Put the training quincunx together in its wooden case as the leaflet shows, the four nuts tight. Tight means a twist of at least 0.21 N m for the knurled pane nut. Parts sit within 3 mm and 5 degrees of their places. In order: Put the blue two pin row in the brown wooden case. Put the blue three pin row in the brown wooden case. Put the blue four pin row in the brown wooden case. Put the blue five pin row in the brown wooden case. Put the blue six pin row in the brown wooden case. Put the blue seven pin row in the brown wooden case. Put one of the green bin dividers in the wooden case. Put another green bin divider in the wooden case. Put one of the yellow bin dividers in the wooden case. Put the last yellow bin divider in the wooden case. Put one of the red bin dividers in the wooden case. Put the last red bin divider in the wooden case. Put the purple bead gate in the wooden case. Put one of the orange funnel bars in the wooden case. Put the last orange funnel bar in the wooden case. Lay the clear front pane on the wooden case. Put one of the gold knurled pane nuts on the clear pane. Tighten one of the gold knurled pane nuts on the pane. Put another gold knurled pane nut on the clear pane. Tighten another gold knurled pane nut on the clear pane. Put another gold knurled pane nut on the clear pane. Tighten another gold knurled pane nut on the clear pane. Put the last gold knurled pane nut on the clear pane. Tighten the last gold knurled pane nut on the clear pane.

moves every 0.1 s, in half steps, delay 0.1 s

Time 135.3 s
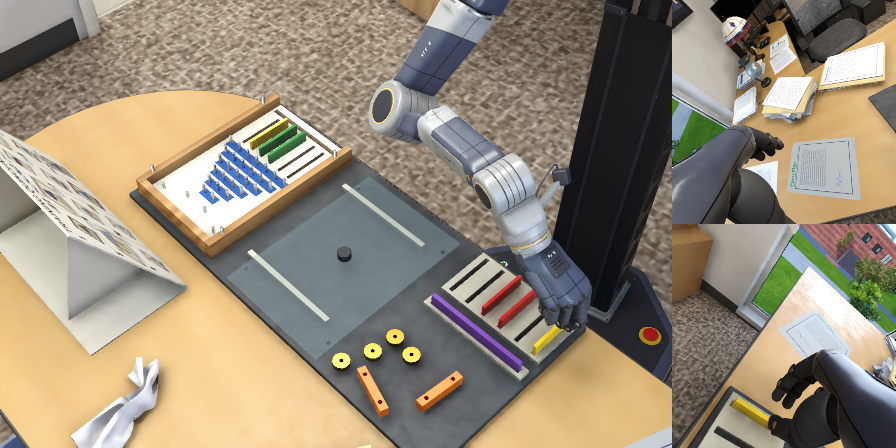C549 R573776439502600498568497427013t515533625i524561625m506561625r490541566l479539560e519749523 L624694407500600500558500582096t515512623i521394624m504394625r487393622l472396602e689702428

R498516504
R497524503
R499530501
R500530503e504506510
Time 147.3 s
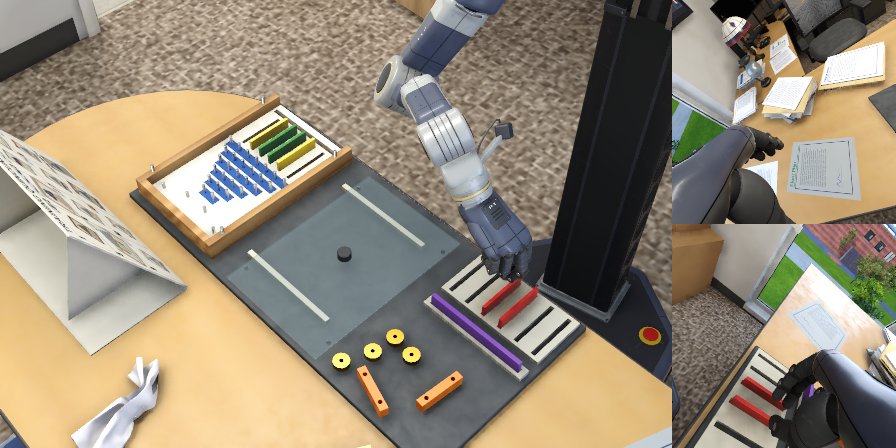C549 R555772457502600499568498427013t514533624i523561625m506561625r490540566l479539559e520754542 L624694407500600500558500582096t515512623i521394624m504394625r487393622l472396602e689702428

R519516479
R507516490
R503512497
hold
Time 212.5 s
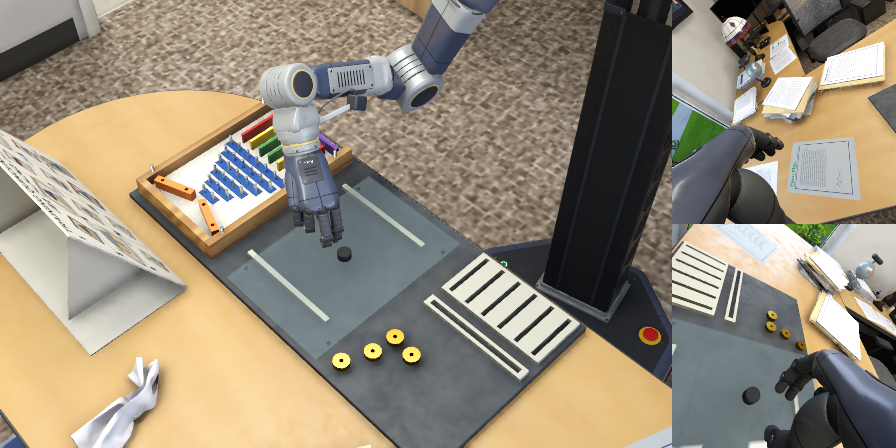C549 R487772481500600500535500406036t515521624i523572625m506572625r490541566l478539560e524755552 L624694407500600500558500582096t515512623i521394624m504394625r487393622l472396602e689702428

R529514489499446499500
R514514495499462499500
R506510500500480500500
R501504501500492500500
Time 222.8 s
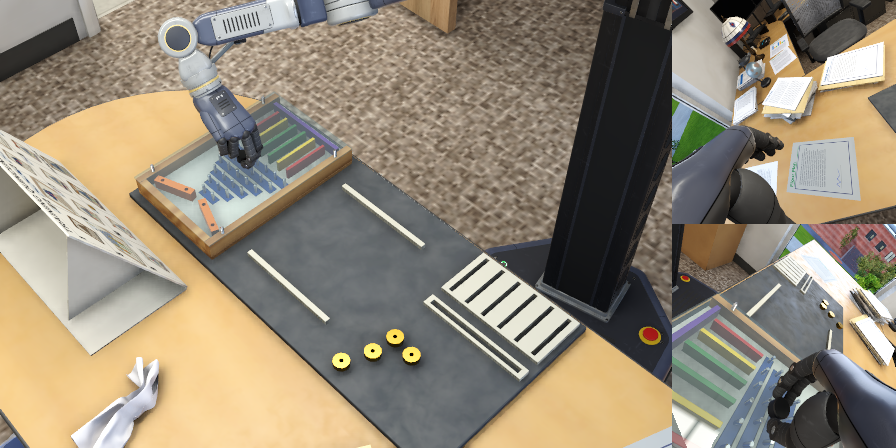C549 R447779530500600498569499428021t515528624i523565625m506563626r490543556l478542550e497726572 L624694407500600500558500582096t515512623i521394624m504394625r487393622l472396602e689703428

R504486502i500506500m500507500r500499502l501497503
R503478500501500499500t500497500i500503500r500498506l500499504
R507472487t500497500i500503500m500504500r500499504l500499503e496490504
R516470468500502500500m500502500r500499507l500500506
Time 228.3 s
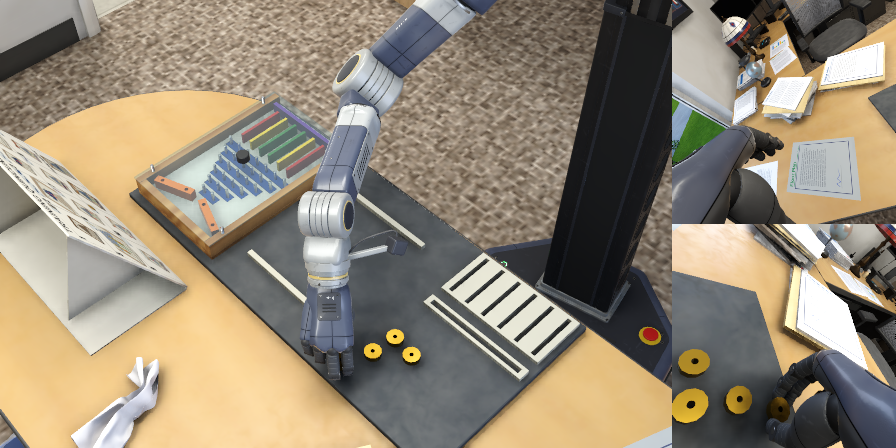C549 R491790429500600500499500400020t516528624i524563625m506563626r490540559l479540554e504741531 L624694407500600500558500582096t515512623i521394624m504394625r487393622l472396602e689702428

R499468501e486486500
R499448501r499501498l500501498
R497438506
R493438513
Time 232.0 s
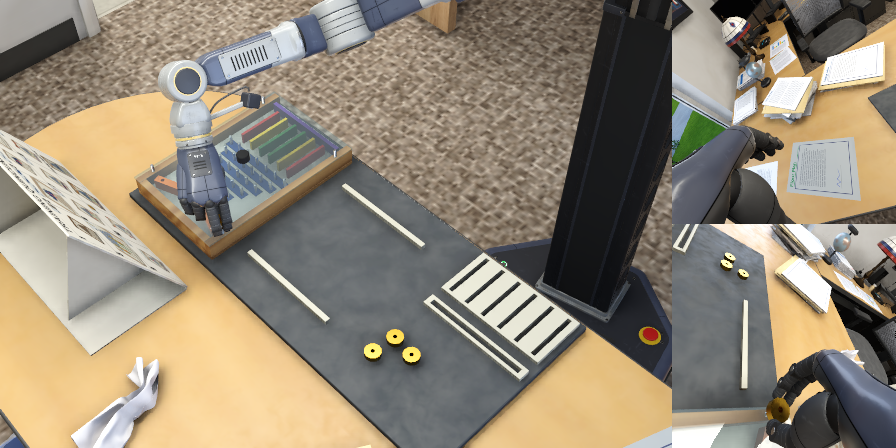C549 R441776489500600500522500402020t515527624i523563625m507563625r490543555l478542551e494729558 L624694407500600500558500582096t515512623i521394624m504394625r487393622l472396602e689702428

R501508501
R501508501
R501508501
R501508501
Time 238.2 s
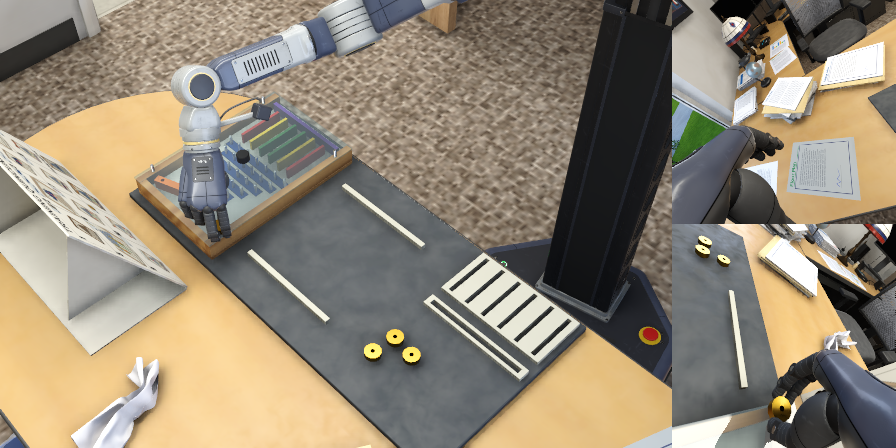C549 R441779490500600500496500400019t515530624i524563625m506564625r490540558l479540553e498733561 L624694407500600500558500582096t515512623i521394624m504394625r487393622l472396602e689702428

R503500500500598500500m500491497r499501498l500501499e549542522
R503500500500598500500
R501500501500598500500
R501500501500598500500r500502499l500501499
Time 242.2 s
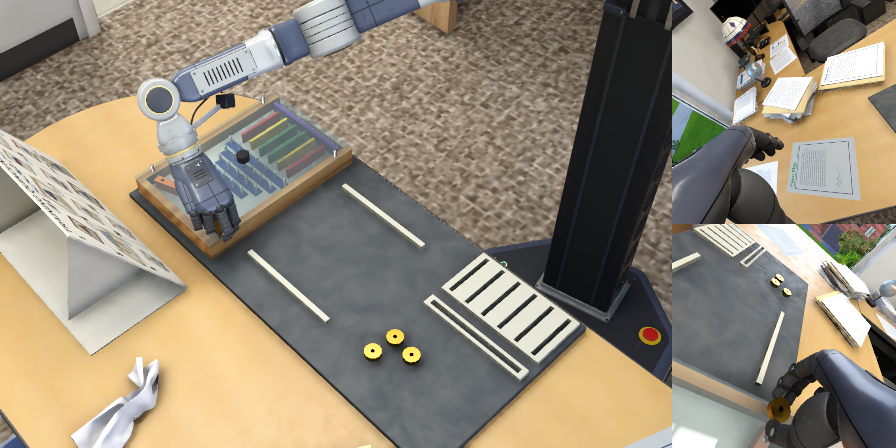C549 R441779490501600500557499418022t516527624i524563626m506564626r490540566l478539560e488721546 L624694407500600500558500582096t515512623i521394624m504394625r487393622l472396602e689702428

Rt500512497i499493498m500496498r500500497l501500497
Rt500513497i499492498m500495498r500500497l500500498
R501498501501512501500m499494498r500500497l500500498e504506518
R501498501501530501500r500500497l500500498
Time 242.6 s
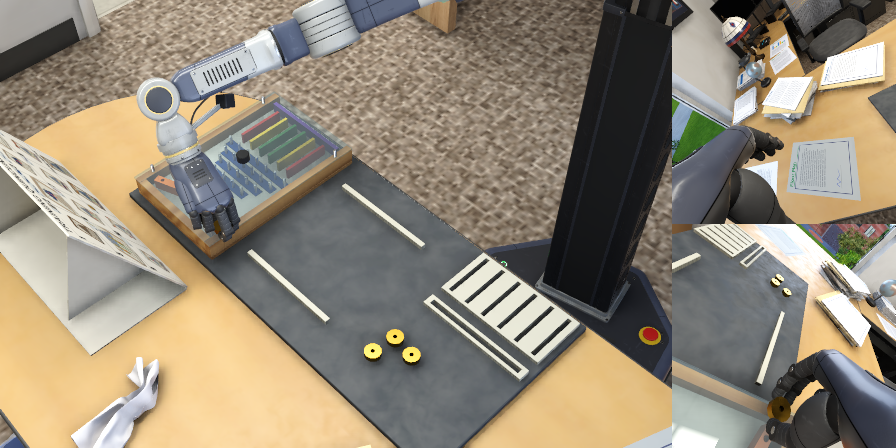C549 R441779490500600500556500417020t516528624i524563626m507564625r490540562l479540556e488721546 L624694407500600500558500582096t515512623i521394624m504394625r487393622l472396602e689702428

R501500501500556500500t500514496i498491497r500500497l501501498
R501500501499582501500t502516495m500493497l501501498
R501500501499596501500t502517495i498491497m500492497r500501497l500501498e558560572
R501500501500598500500l500500498
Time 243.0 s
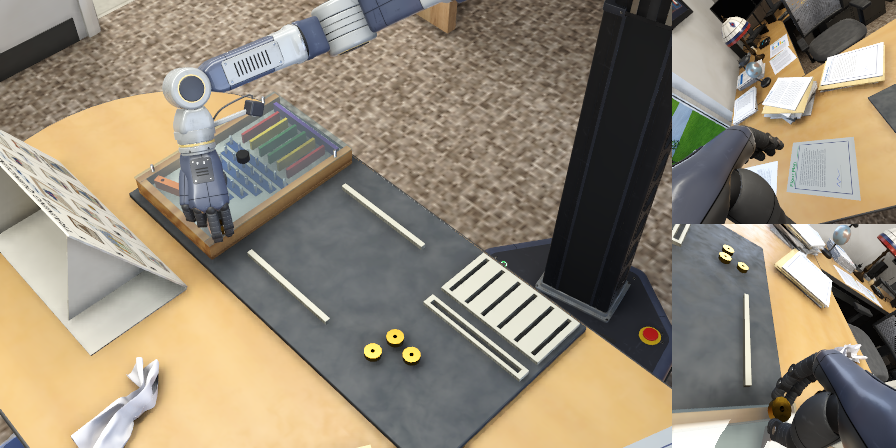C549 R441780490500600501509501400019t514529624i524562626m506564625r490540559l479541554e495730558 L624694407500600500558500582096t515512623i521394624m504394625r487393622l472396602e689702428

R501500501500596500500l500500498
R501500501500594500500t503517495r500501499l500501498
R501500501500592500500
R501500501500594500500
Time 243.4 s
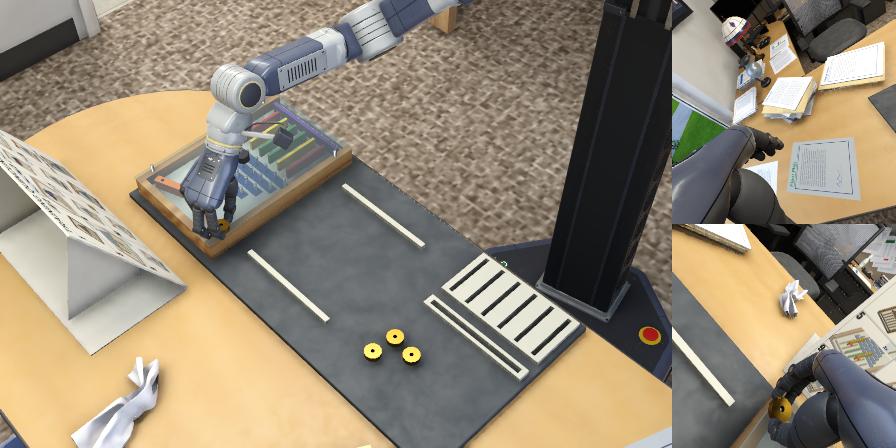C549 R441780490500600501441501420019t514529624i524562626m506564625r490541557l478541551e507740567 L624694407500600500558500582096t515512623i521394624m504394625r487393622l472396602e689702428

R501500501500596500500r499501499
R501500501500600500500e503516451
R501500501501606499500
R500500503501610499500
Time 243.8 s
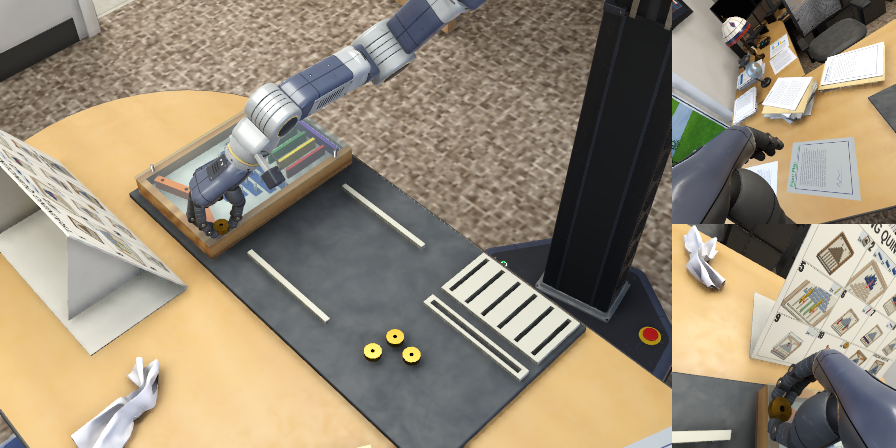C549 R441780489500600499402500481019t514529624i524562626m506564625r490542556l478542551e511747560 L624694407500600500558500582096t515512623i521394624m504394625r487393622l472396602e689702428

R500500503503610500500e462478414
R500500503503612500500
R500500503501612499500
R500500503501608499500
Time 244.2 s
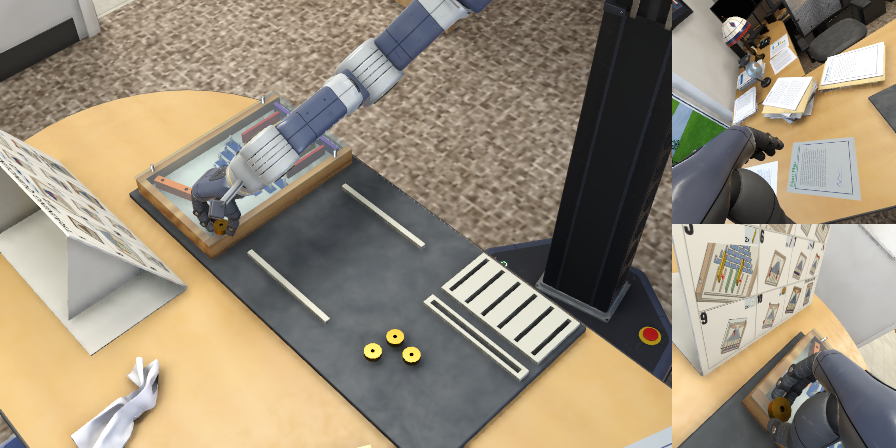C549 R441780489500600499421500562019t514529624i524562626m506564625r490542556l478542551e505743542 L624694407500600500558500582096t515512623i521394624m504394625r487393622l472396602e689702428

R501500501500604500500e470440404
R501498501500594500500t502511497i499494498m500495498r500501500
R501498501500572500500t501503500i500499500m500499500r500501500
R503498503500540500500t500499500i500501500m500501500r500499500
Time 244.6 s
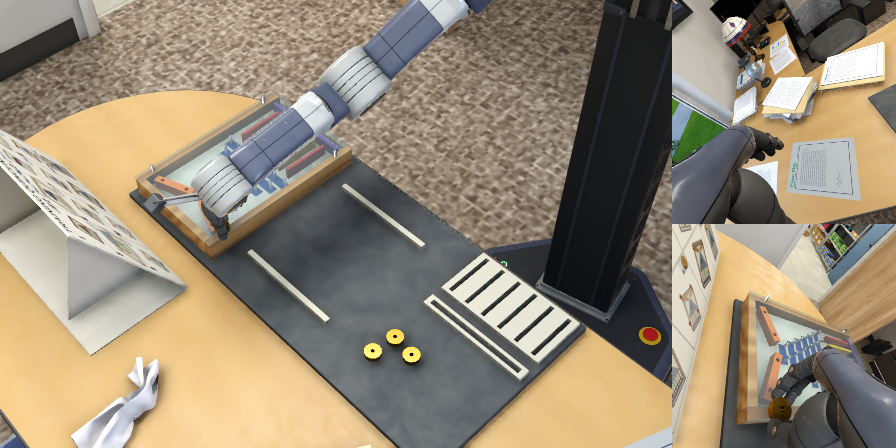C549 R441780490500600500484500599019t514529624i524562626m506564625r490542556l478542551e499731521 L624694407500600500558500582096t515512623i521394624m504394625r487393622l472396602e689703428

R503498503500500500500t500498500i500502500m500502500r500499500
R501498501500462500500t500497500i500503500m500503500
R500500503500428500500t500495500i499506500m500505500r500500501l500500501
R500500503500406500500t501495500i499508500r500500503l500498504
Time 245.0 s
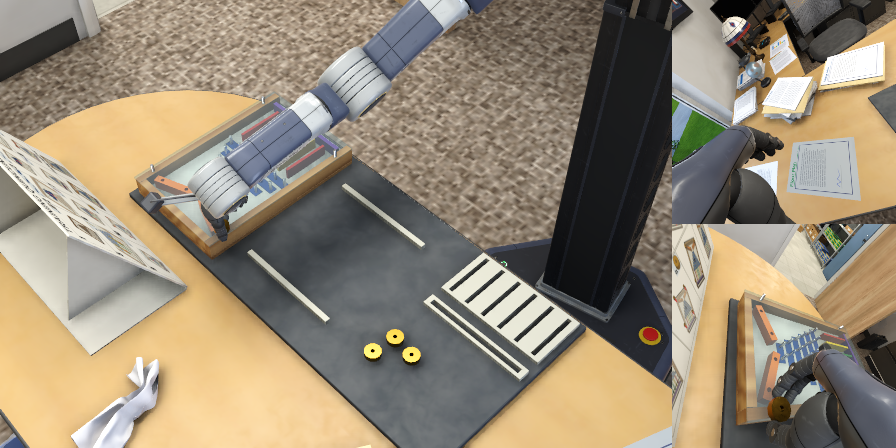C549 R441779489500600500474500597026t514526624i525565626m506567626r490542556l478542551e499730520 L624694407500600500558500582096t515512623i521394624m504394625r487393622l472396602e689703428

R503500503500396500500t501497500i499505500r500499503l500499503e522554595
R504500502500392500500r500499506l501498505
R503500500500390500500r500499505l500500503
R501498501500390500500r500500504l500500503e536528590
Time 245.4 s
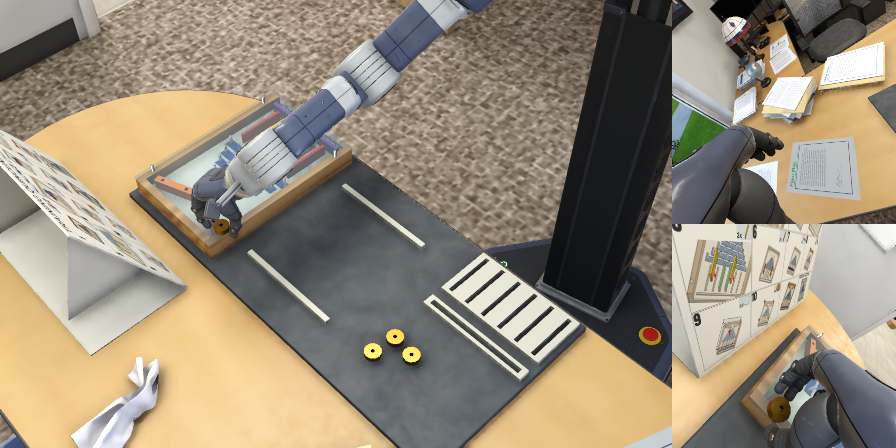C549 R441780490500600500412500548034t515522624i524571626m506571626r490540561l478540556e504743540 L624694407500600500558500582096t515512623i521394624m504394625r487393622l472396602e689703428

R501500501499390499500r500500502l500500502
R501500501499390499500r500500502e524506574
R500498503497394500500r500500502l501500501
R498498504497398500500l501500501
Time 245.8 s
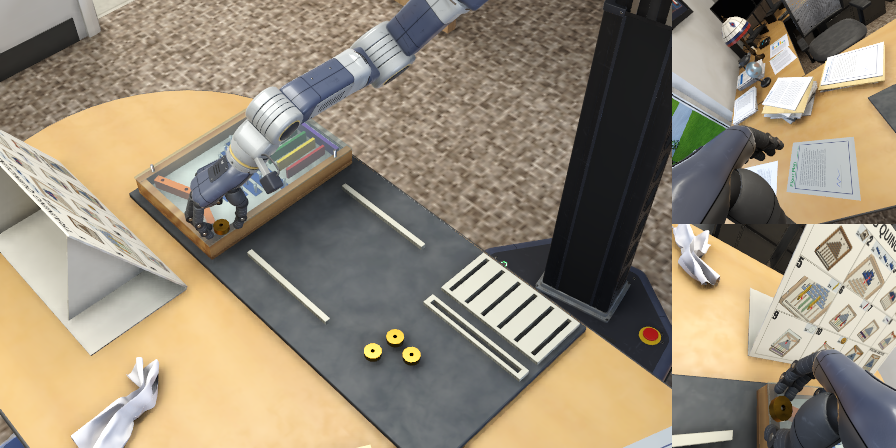C549 R441780489501600501406501467034t515522624i524571626m506571626r490540565l478540558e511747558 L624694407500600500558500582096t515512623i521394624m504394625r487393622l472396602e689703428

R498498504497402500500e475466540
R497498503497404500500
R497498503499404499500l500499501
R497498503499404499500
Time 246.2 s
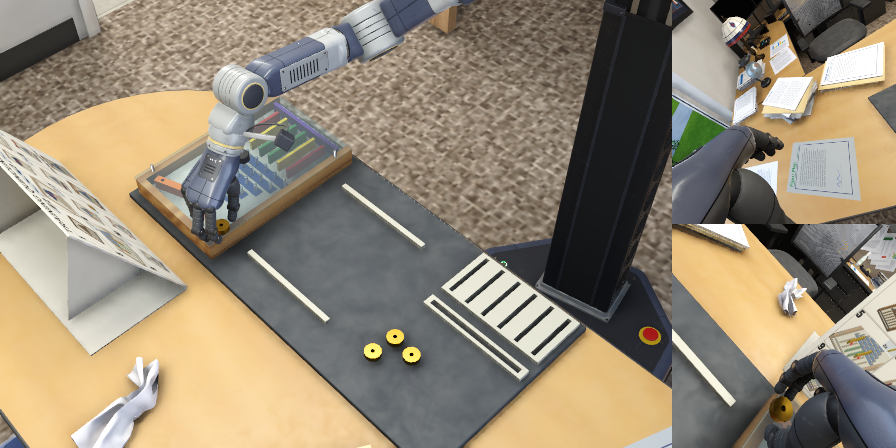C549 R441780490500600501454501411034t515522624i524571626m506571626r490540566l479540559e507741567 L624694407500600500558500582096t515512623i521394624m504394625r487393622l472396602e689702428

R497496503499404499500t500505500i500493500m500494500
R499496501499402499500
R500496500497404500500t500505500i500493500m500494500
R501496499497424500500t500505500i500493500m500499500
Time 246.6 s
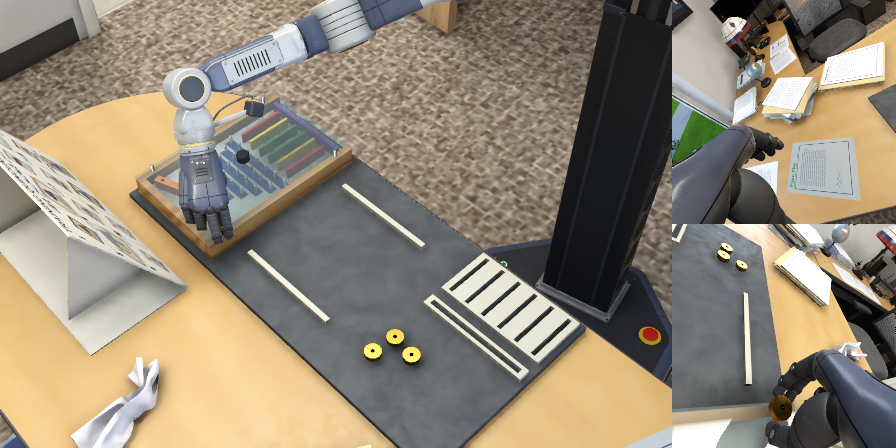C549 R441780490500600501527501404025t515526624i524566626m506566626r490540566l479539560e495730559 L624694407500600500558500582096t515512623i521394624m504394625r487393622l472396602e689703428

R501496501500448500500t500504500i500498499
R503496503500474500500t500503499i500496498m500497499
R501496501500492500500t500509497i499493497m500494498r500500498l500501498
Rt501512497i499491498m500493498r500500497l501500497
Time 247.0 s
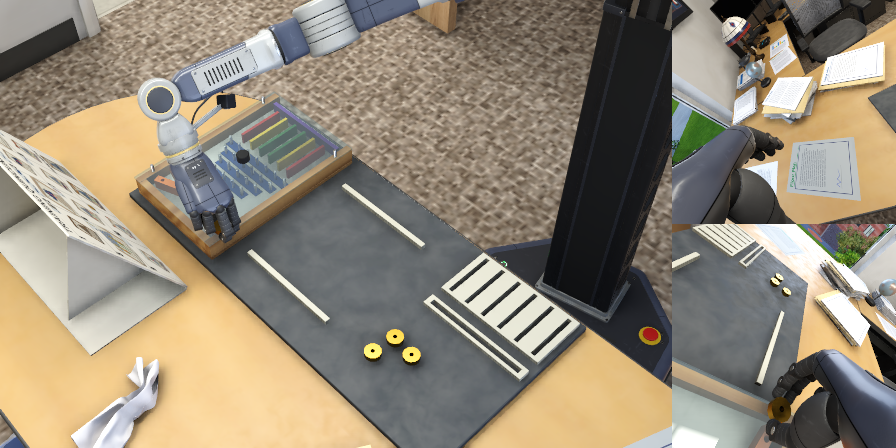C549 R441780490500600500556499417022t515527625i524564626m506565626r490540566l479539560e488721547 L624694407500600500558500582096t515512623i521394624m504394625r487393622l472396602e689703428

Rl501501497
Rt501512497m500493498r500500497l501501497
Rr500500497
R500498503t501513496m500493497l500500498
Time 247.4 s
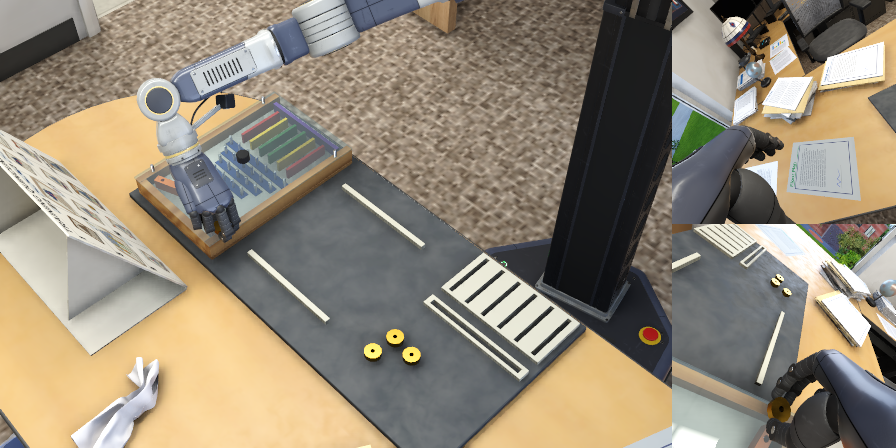C549 R441780490501600500557500418020t516528624i525563626m506564626r490540562l479540556e488721546 L624694407500600500558500582096t515512623i521394624m504394625r487393622l472396602e689702428

Rr500500497l500500498
R500496503t501514496i498491497l500500498
Rt501515496i498490497m499492497r500501497l500501498
Rt501516495m499491496l500501498
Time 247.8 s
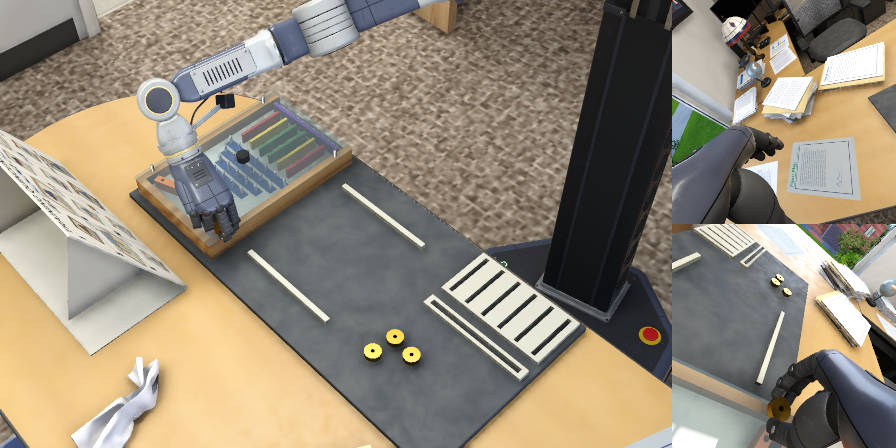C549 R441780490501600500557500418019t516529624i525563626m507564626r490540559l479540553e488721546 L624694407500600500558500582096t515512623i521394624m504394625r487393622l472396602e689702428

Rr500501498
R500496503501510501500r500501498l500501499
R500498503501528501500e512518536
R500498503499554501500
R500498503499580501500m500492497r499501499
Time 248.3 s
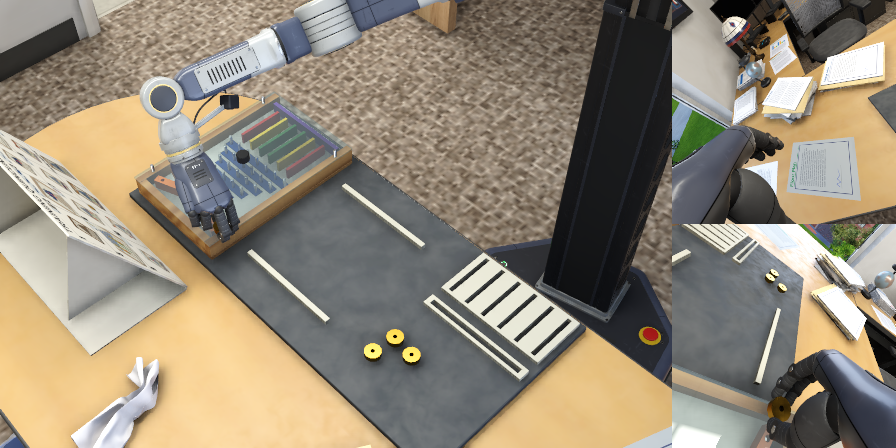C549 R441780490500600501552500415019t515529624i525563626m506563625r490542556l478542551e489723550 L624694407500600500558500582096t515512623i521394624m504394625r487393622l472396602e689702428

R500498503500596500500e556556574
R500498503500600500500
R501498501500598500500
R501498501499596501500
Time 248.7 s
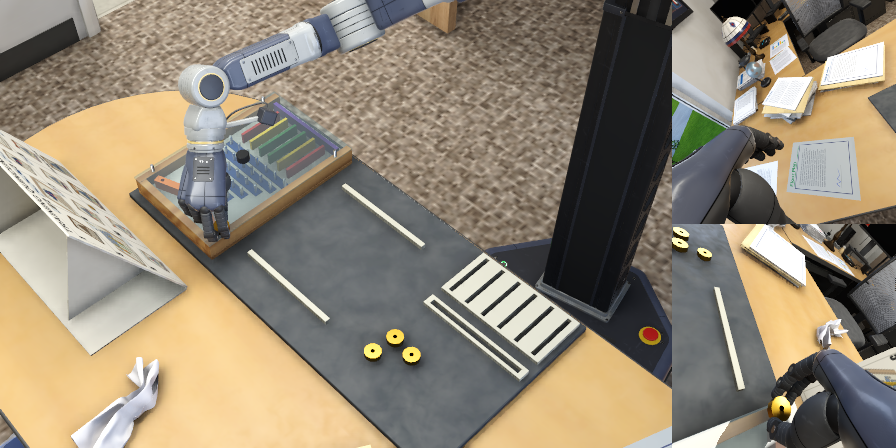C549 R441780490500600501484501401019t515529624i525563626m506564625r490543556l478542551e500734565 L624694407500600500558500582096t515512623i521394624m504394625r487393622l472396602e689702428

R501498501499594501500
R501498501500594500500
R501498501500596500500
R500498500501598501500e503518453
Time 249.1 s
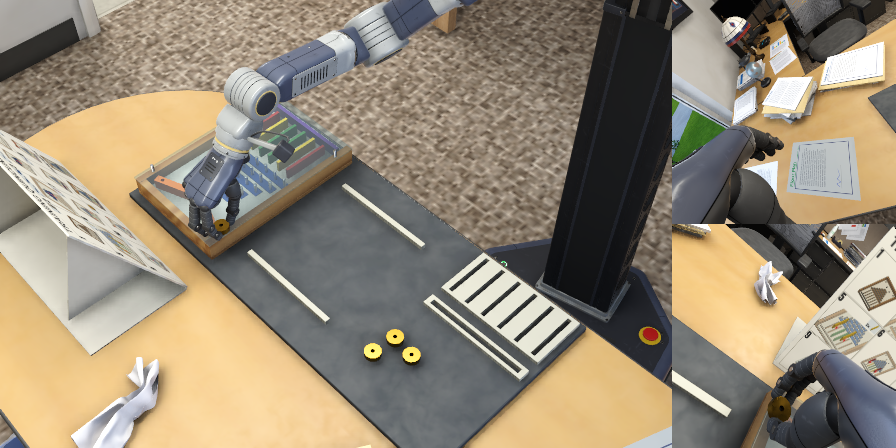C549 R441780490501600500423500437019t515529624i525563626m506564625r490543556l478542551e510743566 L624694407500600500558500582096t515512623i521394624m504394625r487393622l472396602e689702428

R499498501503604500500
R500498503501610499500e472492424
R500498503500612500500
R500498503501612501500
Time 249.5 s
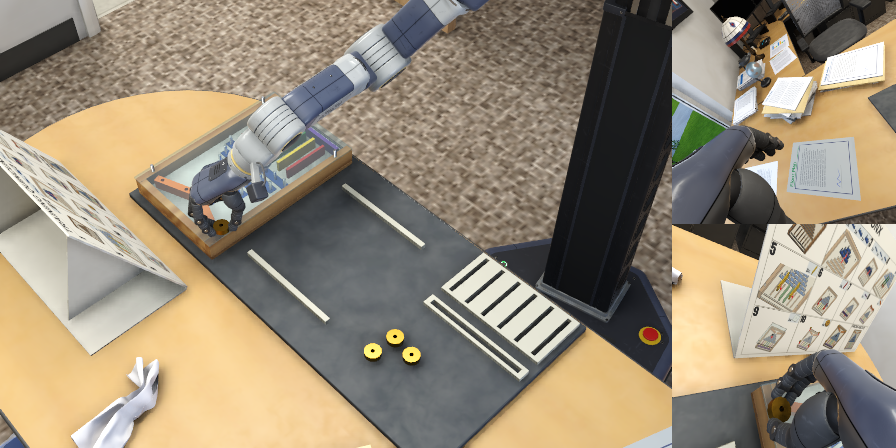C549 R441780490501600499401501511019t515529624i525562626m506563625r490543556l478542551e508745553 L624694407500600500558500582096t515512623i521394624m504394625r487393622l472396602e689702428

R500498503503610500500e461460399
R499498501500608500500
R499498501500606500500
R501498501500596500500t502512497i498494498m500495498
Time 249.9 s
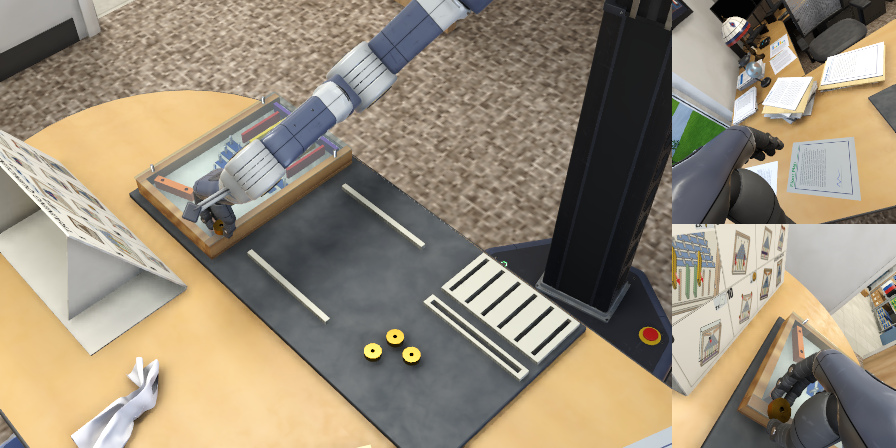C549 R440780490500600500442500582019t514528624i525561626m506563625r490543556l478542551e501738532 L624694407500600500558500582096t515512623i521394624m504394625r487393622l472396602e689703428

R501496501500574500500t501504499i500499499m500498499
R501496501500544500500t501499500i500501500m500501500
R501496501500502500500t501498500i500502500m500502500
R501496501500464500500t501496500i500503500m500503500
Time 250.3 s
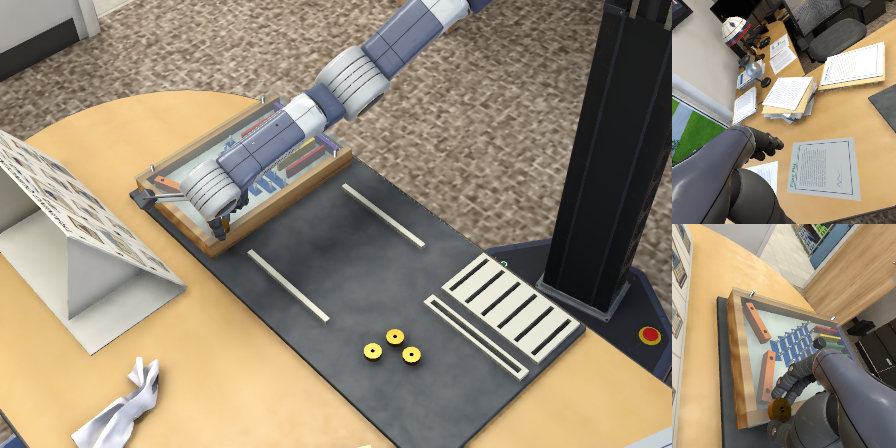C549 R441780490500600500495500600021t514527624i525563626m506564626r490543556l478542551e498727516 L624694407500600500558500582096t515512623i521394624m504394625r487393622l472396602e689703428

R500498503500432500500t500495500i500504500m500504500r500500501e510546565
R500500503499408499500t500496500i500508499m500506499r500497503l500500503
R503502503499396499500i499506500m500504500r500498506l501498505
R503502503500392500500r500499504l500499503
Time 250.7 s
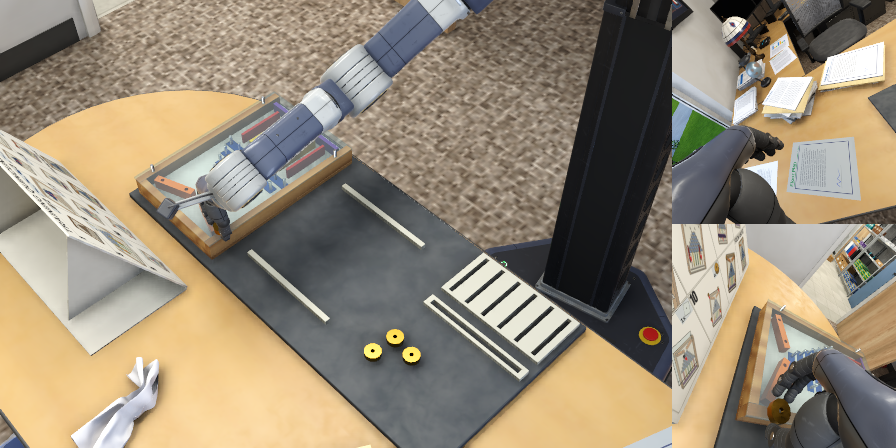C549 R440779490500600500450500587031t514523624i525568625m506569625r490542557l478542552e500736529 L624694407500600500558500582096t515512623i521394624m504394625r487393622l472396602e689702428

R503500500500392500500r500500506l501498504e532536597
R503498500500390500500
R503500500499390499500r500500504l501499503e532518586
R501500501499390499500
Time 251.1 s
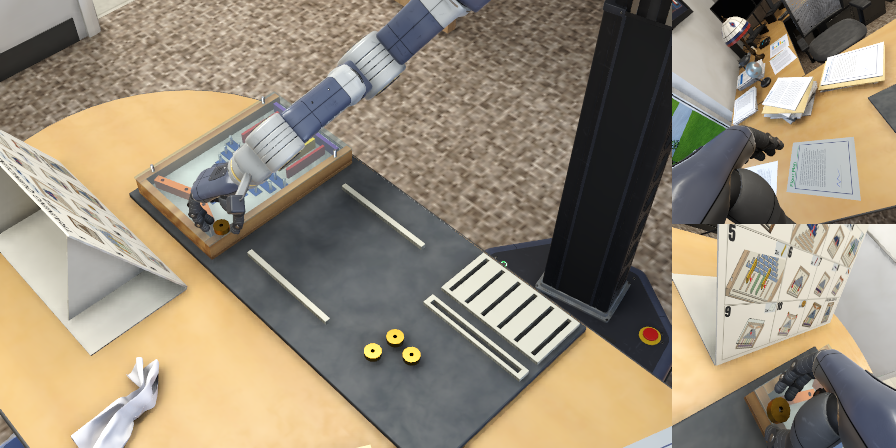C549 R441779490500600501402500521035t514522624i524572626m506571626r490540564l479539557e507745550 L624694407500600500558500582096t515512623i521394624m504394625r487393622l472396602e689702428

R500498503497394500500l500500502e511492567
R500498503497398500500l500500501
R498500504497402500500
R498498504497406500500
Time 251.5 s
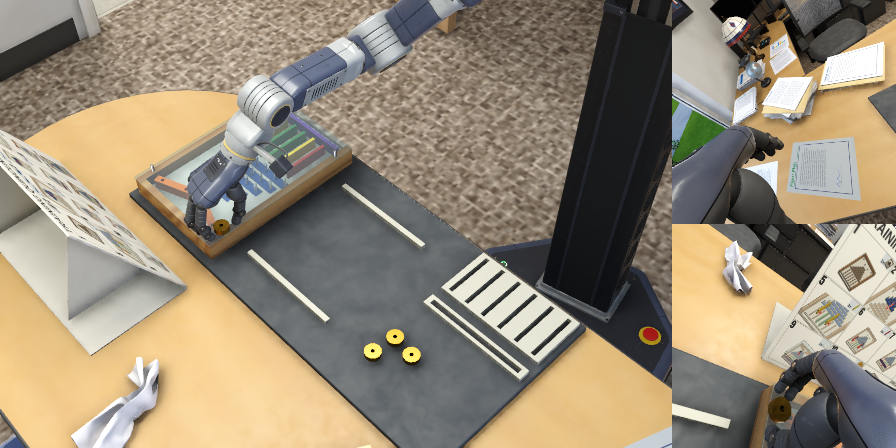C549 R441780490500600501418501443035t514522624i524572626m506571626r490540566l479539560e510744565 L624694407500600500558500582096t515512623i521394624m504394625r487393622l472396602e689702428

R497498503499408499500
R497498503499406499500
R499496501499404499500t501504501i500495500m500495500
R499496501499402499500i500494500
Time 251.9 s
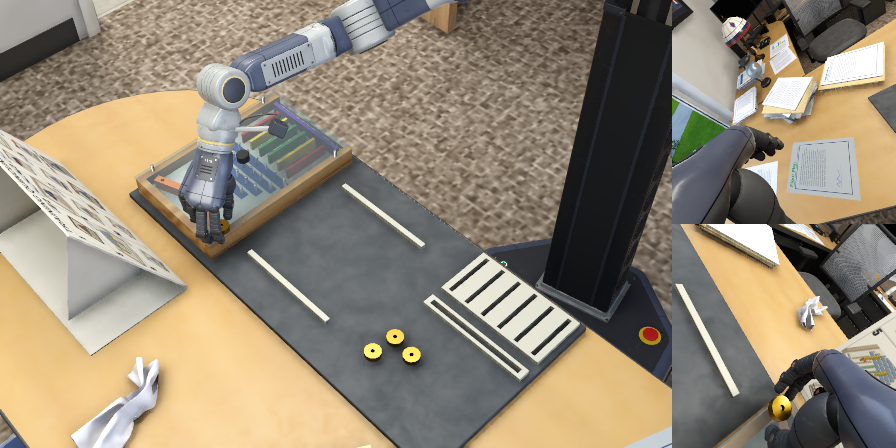C549 R441780490500600501477501403035t514522624i524572626m506571626r490540566l479539560e502735566 L624694407500600500558500582096t515512623i521394624m504394625r487393622l472396602e689703428

R499496501499402499500t500505500i500494500m500494500
R500494500497420500500t500506500i500494500m500494500
R503496500499444501500t500506500i500499500m500499500
R503498503501468501500t500502499
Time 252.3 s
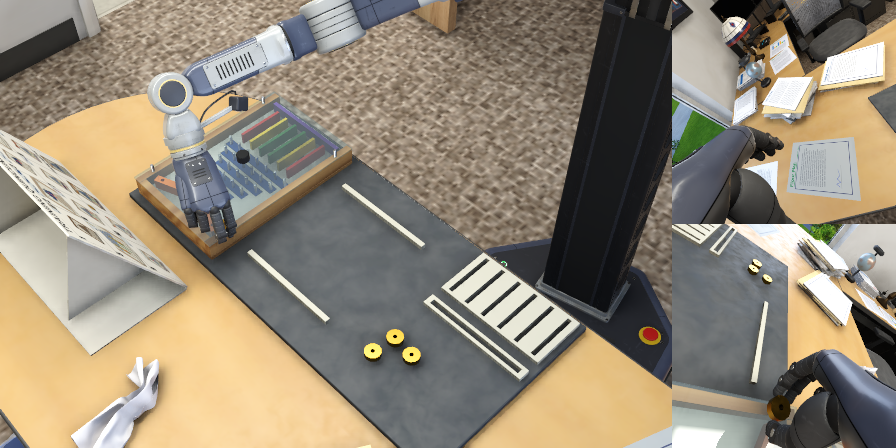C549 R440780490501600500539500408025t515526625i524566626m506566626r490540566l479539560e490723552 L624694407500600500558500582096t515512623i521394624m504394625r487393622l472396602e689703428

R501498501500488500500t500506498i499495499m500496498
R501498501t500512496i499492498m500492497r500500497l500500497
R501498501t501517495i499489497m500489496l501500497
Rr500500497
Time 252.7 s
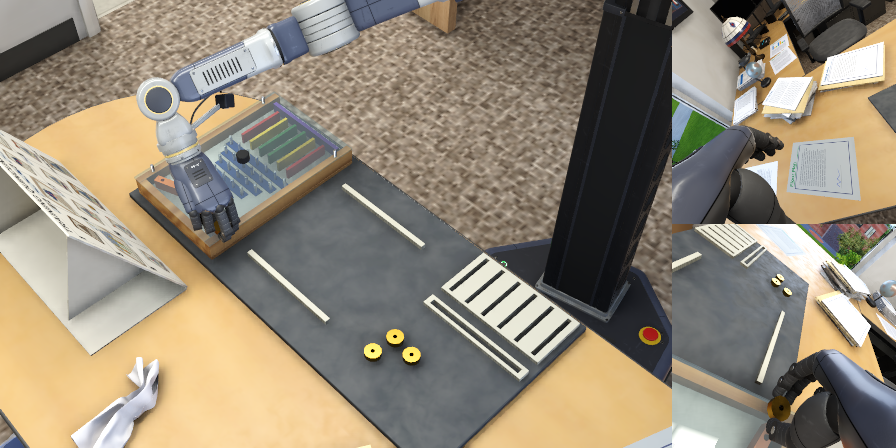C549 R441780490500600500557500418021t516529624i524564626m506564625r490540565l478539559e488720547 L624694407500600500558500582096t515512623i521394624m504394625r487393622l472396602e689703428

R501498501501516501500r500500497l501501498
R503498500501536501500t500517495l501501498e514524547
R501500501500562500500r500500497l500500498
R501500501500586500500r500501497l500500498
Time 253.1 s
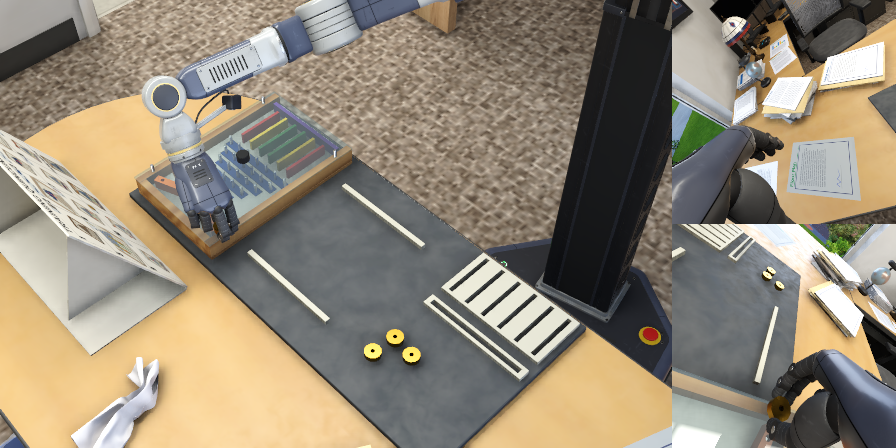C549 R441780490500600501546501411019t515529624i525563625m506564625r490540561l479540555e490723552 L624694407500600500558500582096t515512623i521394624m504394625r487393622l472396602e689703428

R501500501499596501500
R501500501499598501500t502517495i498493498r500501497l500501498e555548555
R501500501500596500500
R500500500499594499500
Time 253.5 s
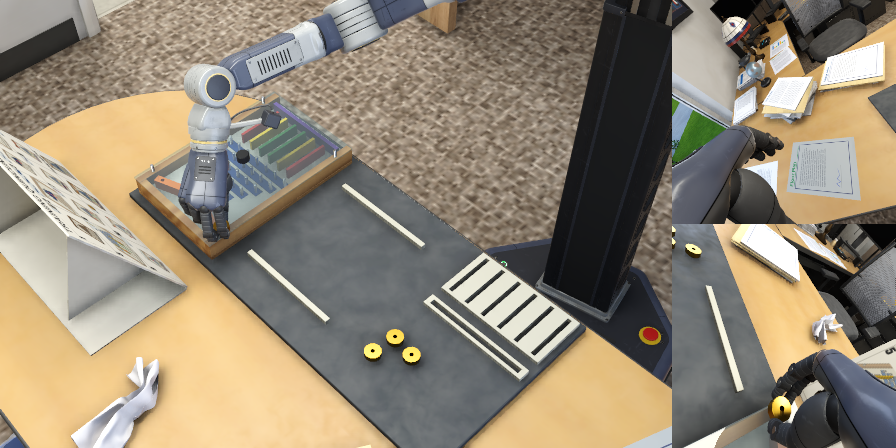C549 R441780490500600501487500401019t514529624i525562625m506564625r490541559l479540553e501735567 L624694407500600500558500582096t515512623i521394624m504394625r487393622l472396602e689702428

R500500500499594499500t503517495r500501499l500501499
R501500501500594500500
R500500500501596501500
R500500500501600499500r500501499e500516445
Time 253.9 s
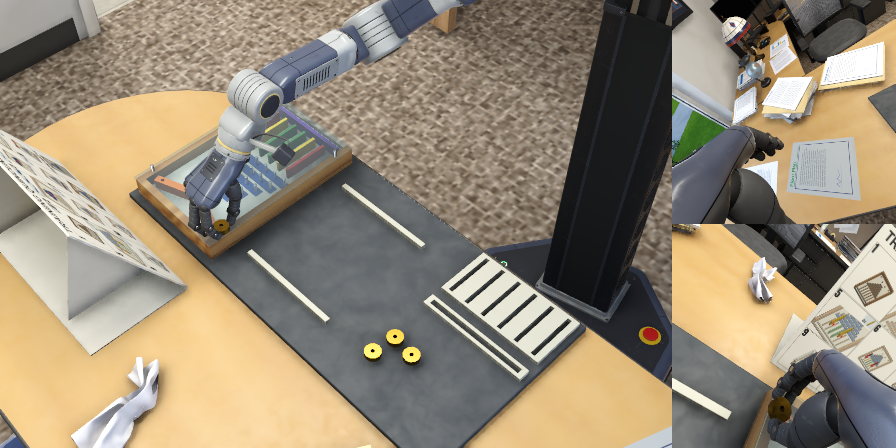C549 R441780490500600500419500441019t514529624i524563625m506564625r490542557l478541552e509743566 L624694407500600500558500582096t515512623i521394624m504394625r487393622l472396602e689702428

R501500501501606499500
R500500503503610500500
R500500503503612500500e463478409
R500500503503612500500
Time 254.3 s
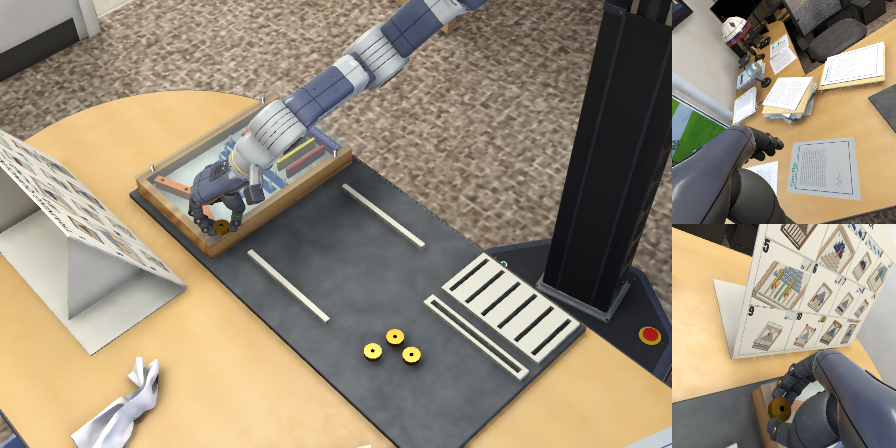C549 R441780489500600499400501506019t514529624i524563625m506564625r490543556l478542551e508745552 L624694407500600500558500582096t515512623i521394624m504394625r487393622l472396602e689702428

R500500503501612499500
R500498503501610499500
R500498503501606499500e471438400
R501498501501592499500t502510498i499497499m500495499
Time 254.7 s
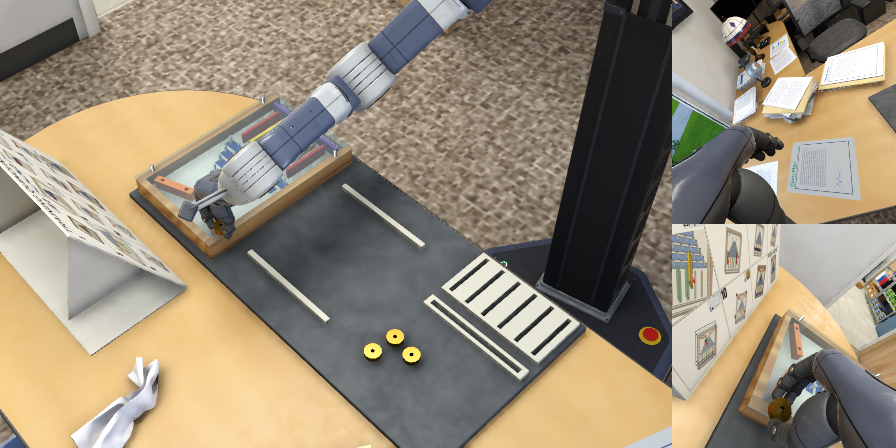C549 R440780490499600499447500585019t514528624i524562625m506563625r490543556l478542551e501737530 L624694407500600500558500582096t515512623i521394624m504394625r487393622l472396602e689702428

R503498500501568499500t501501500i501500500m500499500
R504498502500534497500t501499500i500502500m500501500
R504498502499492499500t501497500i500503500m500502499
R503498500499454499500t501496500i499504500m500503499
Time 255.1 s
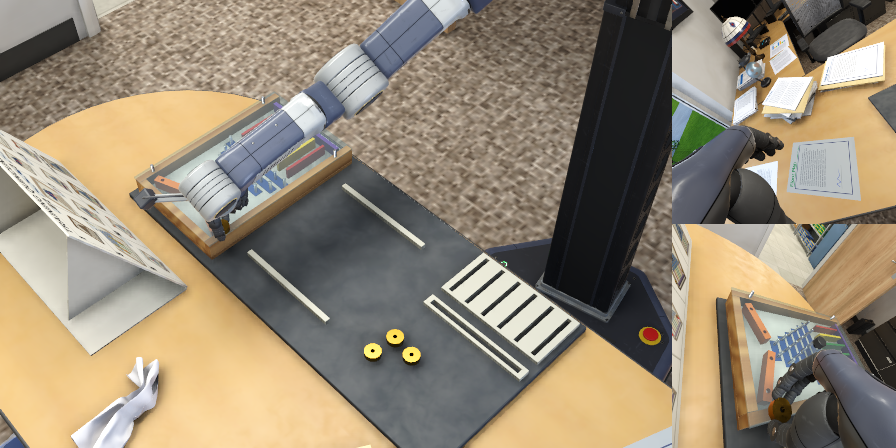C549 R440780490499600500495500600022t513527625i524563625m506565626r490543556l478542551e497727517 L624694407500600500558500582096t515512623i521394624m504394625r487393622l472396602e689703428

R501498501501424499500t501494500i500507500m500506500r500499502l500499501
R503500503501404499500t501497500m500505500r500499504e518552585
R504500502499396499500i500504500l501498505
R503500500499392499500r500499506l500500504
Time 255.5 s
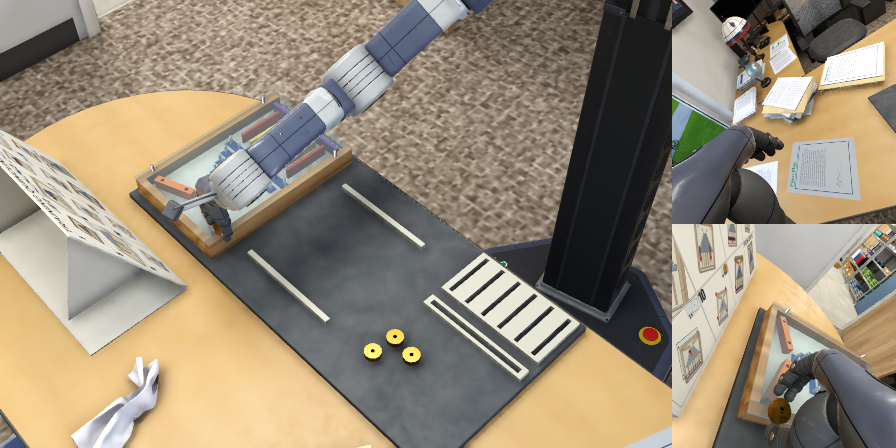C549 R440780490500600501445500583033t515522624i524570625m506571625r490542558l478541552e500737531 L624694407500600501558500582096t515512623i521394624m504394625r487393622l472396602e689702428

R501500501500390500500l500499503e530534598
R503500500500390500500r500499505l500500502
R503498500499390499500r500500502e530514584
R501498501497392500500r500500502l501500502
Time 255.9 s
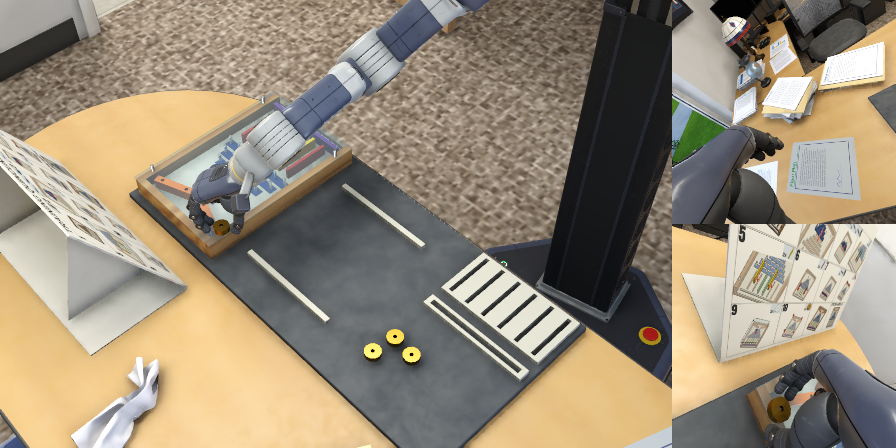C549 R441780490501600501401500515034t515522624i524571625m506571625r490540564l478540556e507745552 L624694407500600500558500582096t515512623i521394624m504394625r487393622l472396602e689703428

R500498503497396500500e507488565
R500500503497402500500
R498498504500406500500l500500501
R498498504499408499500
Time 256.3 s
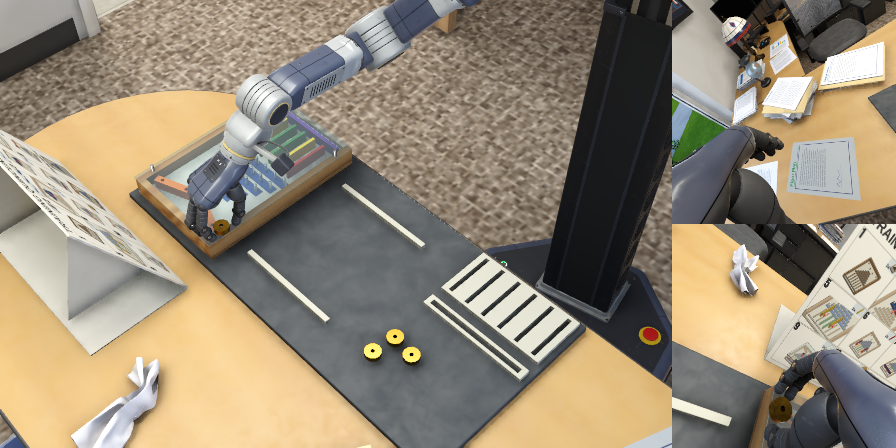C549 R441780489500600501421500439034t515522624i524571625m506571625r490540566l479540558e509743566 L624694407500600500558500582096t515512623i521394624m504394625r487393622l472396602e689703428

R497498503499408499500
R497496503499406499500
R499496501499404499500t500505500i500495500m500495500
R500496500499402499500
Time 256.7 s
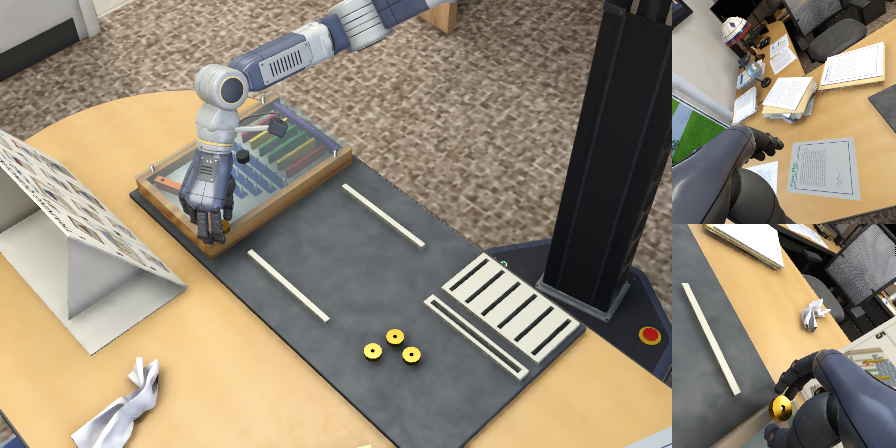C549 R441780490500600501480501402034t515522624i524571625m506571625r490540566l479540559e501734567 L624694407500600500558500582096t515512623i521394624m504394625r487393622l472396602e689703428

R500496500499404499500t500505500i500495500m500495500
R500496500497422500500t500505500i500495500m500495500
R500496500497448500500t500504500i500495500m500495500
R501496501500474500500t500499500i500499500m500498500
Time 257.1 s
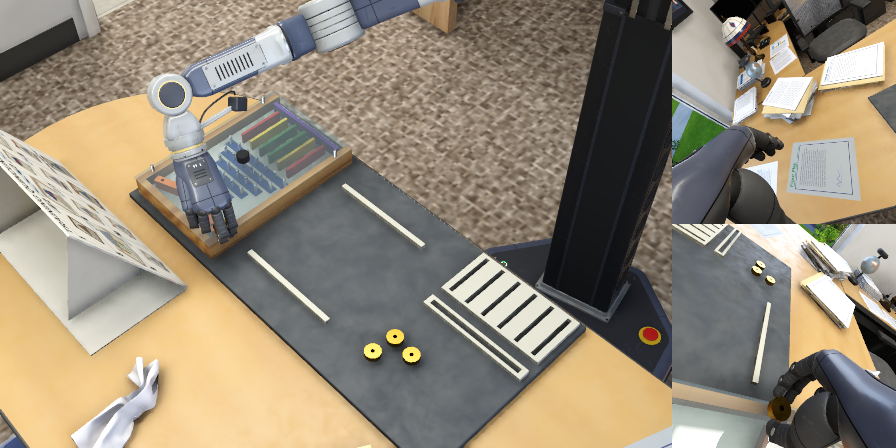C549 R441780490500600500547500412023t515528625i524566626m506565625r490540566l479540559e489723551 L624694407500600500558500582096t515512623i521394624m504394625r487393622l472396602e689703428

Rt500506498i499496499m500498499r500500499
Rt501514496i499494498m500496498r500500497l500500498
Rt501518495i499491497m500493497
R503498503500502500500t502520493i499489496m499491496r500500497l501500497
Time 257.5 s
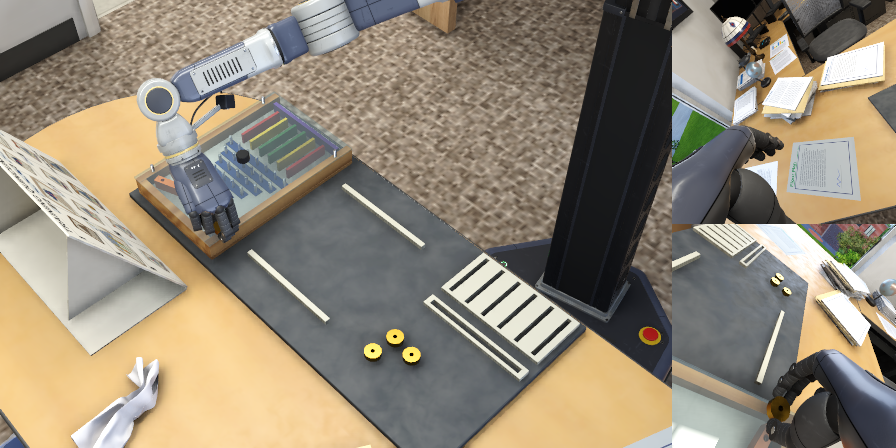C549 R441780490500600500556500417021t515529624i524565626m506564625r490541565l479540559e488720547 L624694407500600500558500582096t515512623i521394624m504394625r487393622l472396602e689703428

R504498502500514500500t503530487i498483493m499486493r500500497e505506523
R504498502500530500500t504533485i497482493m499484492l501501498
R504498502500544500500t505534485i497481493r500500497l500500498
R504498502500556500500l500500498
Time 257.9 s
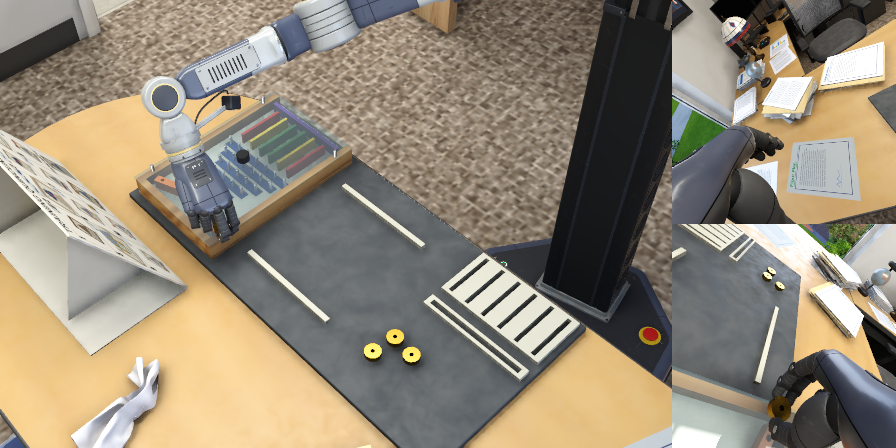C549 R441780490500600500547500411018t513531624i525563625m506563625r491540561l479540555e489722552 L624694407500600500558500582096t515512623i521394624m504394625r487393622l472396602e689703428

R504498502500572500500t507534485r500500497l500500498
R503498500500586500500m500484493l500501498e549546561
R503498500500592500500
R503498500499592501500t508534485r499501498l500501498
